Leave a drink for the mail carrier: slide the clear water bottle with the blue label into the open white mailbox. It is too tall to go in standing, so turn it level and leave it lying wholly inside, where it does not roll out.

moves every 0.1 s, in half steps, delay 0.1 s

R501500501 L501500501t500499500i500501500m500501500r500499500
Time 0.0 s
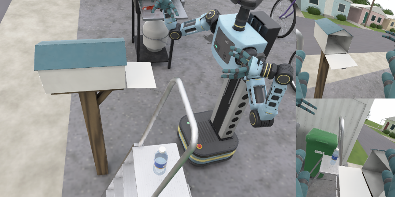C546 R530666575498507400406465499112t519434631i519566631m481566631r481434631e559733638 L594663466409507540537475589112t519566631i519434631m481434631r481566631e651735448

L497508497499498499500t500488500i500512500m500512500r500488500
L489524488498496496500t500490503i500515504m500515504r500485504
R503498503 L477546474498492493500t500497500i500504500m500504500r500496500
L464568463496490489500t500498499i500502499m500502499r500498499
L453588453495486488500t500500498i500499498m500499498r500501498
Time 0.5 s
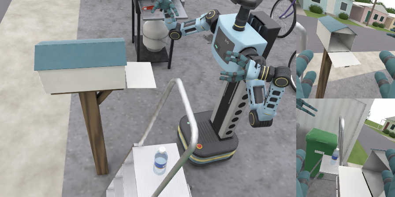C546 R530666575498507400406465499112t519434631i519566631m481566631r481434631e559733638 L590669462408510537533474591097t519557632i519444632m481444632r481556632e651739451

L446600447495484485500t500498499i500501499m500501499r500499499
L441606443495480482500t500493501i500511501m500511501r500489501
L437606441493480481500t500479501i500531500m500531500r500469500
L431604442493480481500t500494501i500508501m500508501r500492501
L427602441493480478500t500507498i500491498m500491498r500509498
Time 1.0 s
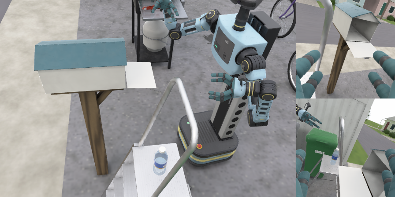C546 R530666575498507400406465499112t519434631i519566631m481566631r481434631e559733638 L578689451406521526521474594066t519543632i519461633m481461633r481539633e653746458

R501500501 L424600441494478476500t500512498i500483498m500483498r500517498
L420596440493478475500t500507499
L417590440493476475500t500502500
L414586437493476472500
L411582435492474469500
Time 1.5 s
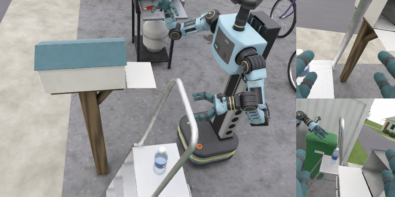C546 R530666575498507400406465499112t519434631i519566631m481566631r481434631e559733638 L561710438408538512502476597091t519554631i519447631m481447631r481553631e655746459

L408576432494474465500
L409570430493474462500
L415562430492472461500e447420439
L426554429493470459500e436420449
L439544430492470458500e423428461
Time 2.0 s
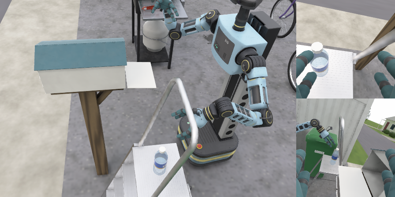C546 R530666575498507400406465499112t519434631i519566631m481566631r481434631e559733638 L542726424421561495480482597092t519554631i519446631m481446631r481554631e649734448

L454532435492472458500
L467522441492474458500
L477512456493478462500
L485506471495482469500
L492500485494488479500
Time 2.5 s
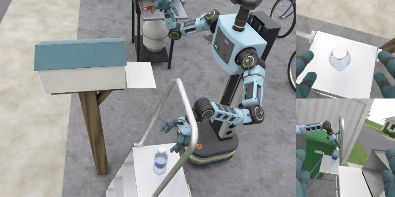C546 R530666575498507400406465499112t519434631i519566631m481566631r481434631e559733638 L533734411446582479459497591092t519554631i519446631m481446631r481554631e629721443

L497498495496492489500
hold
hold
hold
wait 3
L504496504
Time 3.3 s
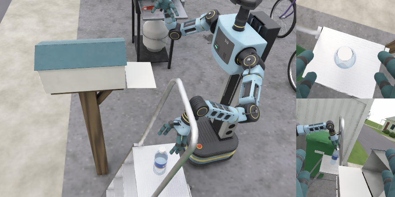C546 R530666575498507400406465499112t519434631i519566631m481566631r481434631e559733638 L532734410451584476456500590092t519554631i519446631m481446631r481554631e626720443

hold
hold
hold
L501500501
L497516500
L494534498
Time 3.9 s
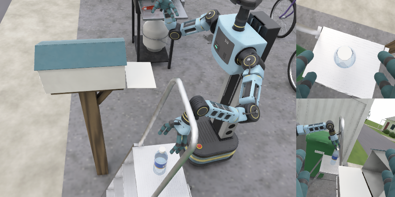C546 R530666575498507400406465499112t519434631i519566631m481566631r481434631e559733638 L533733410451584476456500590092t519554631i519446631m481446631r481554631e626720443

L488554495
L485568492t500496500i500504500m500504500r500496500
L484576491t500492501i500512501m500512501r500488501
L484580491t500496500i500505500m500505500r500495500
L484578491t500496500i500505500m500505500r500495500
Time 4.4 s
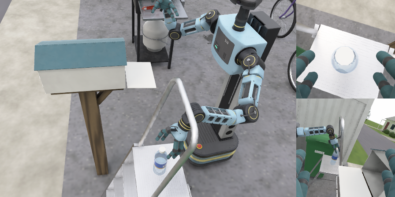C546 R530666575498507400406465499112t519434631i519566631m481566631r481434631e559733638 L530745408451584476456500590084t519550631i519450631m481450631r481550631e626723444

L485572492t500496500i500504500m500504500r500496500
L488558495t500496500i500505500m500505500r500495500
L493542499t500496500i500505500m500505500r500495500
L497524500t500496500i500504500m500504500r500496500
Lt500496500i500505500m500505500r500495500
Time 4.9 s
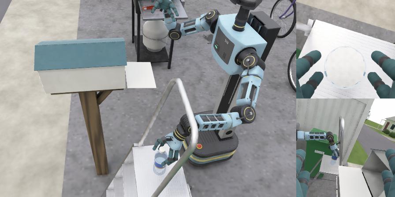C546 R530666575498507400406465499112t519434631i519566631m481566631r481434631e559733638 L527759407451584476456500590070t519544631i519458631m481457631r481543631e624727447

Lt500496500i500505500m500505500r500495500
Lt500495500i500505500m500505500r500495500
Lt500495500i500505500m500505500r500495500
Lt500495500i500505500m500505500r500495500
Lt500495500i500505500m500500499r500495500
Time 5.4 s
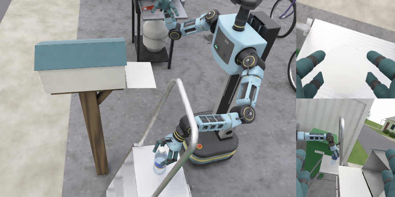C546 R530666575498507400406465499112t519434631i519566631m481566631r481434631e559733638 L527761406451584476456500590056t519536631i519464631m481464631r481535631e624727447

Lt500495500i500500499m500499500r500500499
L503492503503500500500t500499500i500501500m500501500r500499500e492504506
L506480505507496501500t500490498i500518497m500519497r500483497
L509466511513490503500t500479494i500535489m500535490r500467490
L515450519519482506500t500470489i500545480m500545481r500456481
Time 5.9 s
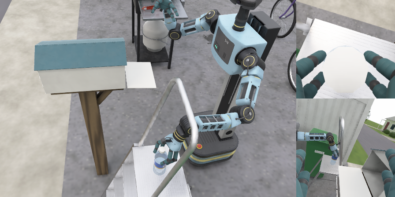C546 R530666575498507400406465499112t519434631i519566631m481566631r481434631e559733638 L527760407451585478455498589049t519532631i519467631m481466631r481533631e624727447

L520440529523478507500t500472490i500543481m500542482
L528434538529476507500
L528438541532476507500
L526444539530478505500
L522458533524482506500
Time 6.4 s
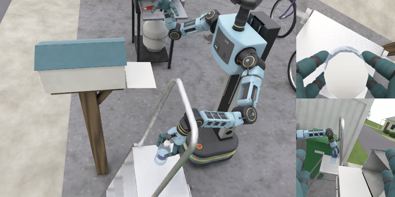C546 R530666575499507400406465499112t519434631i519566631m481566631r481434631e559733638 L530750412451586485444482580044t519530630i519469631m481468631r481530631e626726446

L514472523516488503500
hold
hold
hold
hold
